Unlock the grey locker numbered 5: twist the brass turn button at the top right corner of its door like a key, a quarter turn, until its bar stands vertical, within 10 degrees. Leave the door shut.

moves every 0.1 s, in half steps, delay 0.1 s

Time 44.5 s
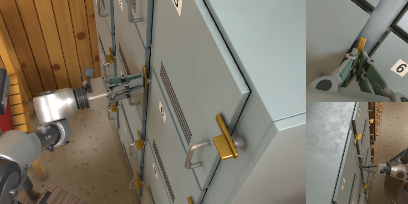C559 R500747415595499531531479407008

hold
hold
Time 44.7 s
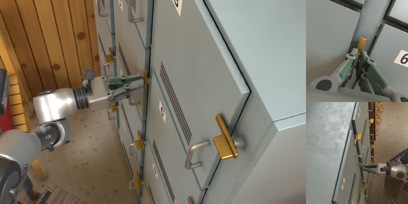C559 R500747415595499531531497405008

hold
R497494500501500501512
hold
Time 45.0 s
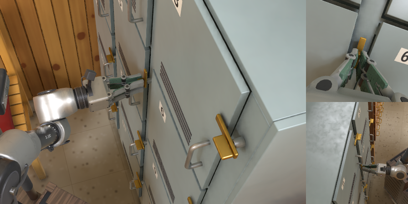C559 R500747415595499531531499405008

hold
hold
hold
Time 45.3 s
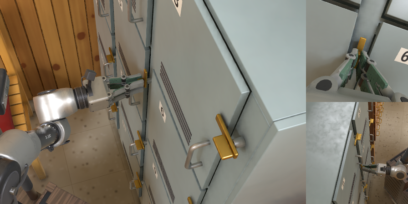C559 R500747415595499531531499405009

hold
hold
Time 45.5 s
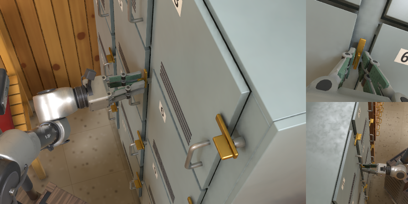C559 R500747415595499531531500405020

hold
R488498495500500500540
R473496492500500500540
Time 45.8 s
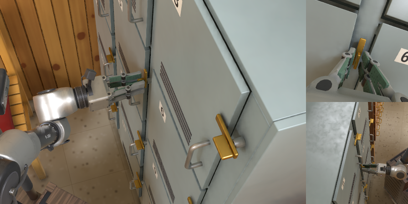C559 R500747415595499531531500405020

R454496486500500500538
R437498481
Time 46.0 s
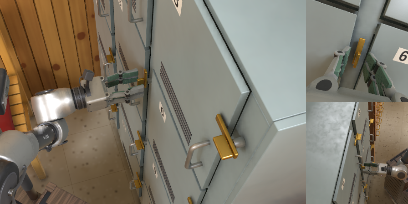C559 R498747414595500531531500405056

R432496480
R435496480
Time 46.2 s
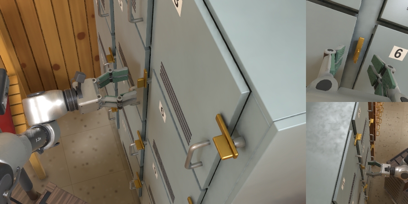C559 R491747412595500531531500405070

R445498483
R461498487
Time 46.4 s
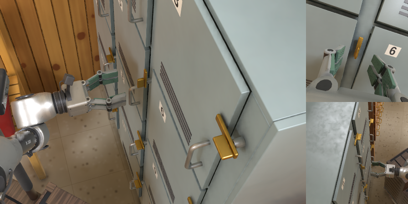C559 R485747410595500531531500405070

R477498493
hold
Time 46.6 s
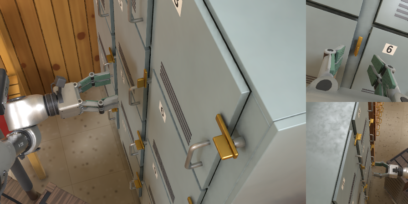C559 R480747409595500531531500405070

R494498500
hold
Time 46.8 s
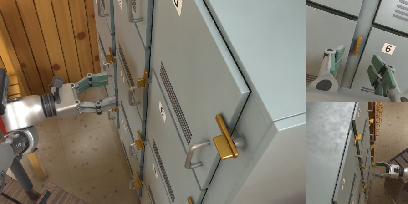C559 R479747408595500531531500405070

hold
hold
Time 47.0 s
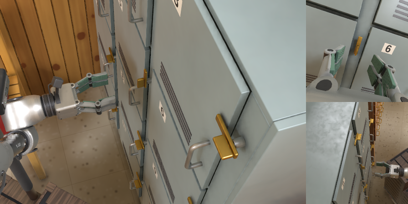C559 R479747408595500531531500405070

hold
hold
